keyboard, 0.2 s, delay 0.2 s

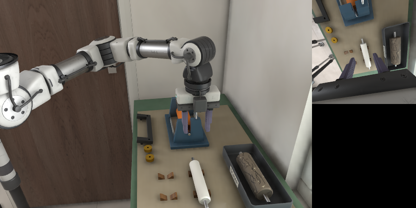R 96 405 595, 1 100 1, 100 -1 6, 52. Base. Camera 583, -2 48 88, 100 5 0

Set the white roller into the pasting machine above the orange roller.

> f37 s13
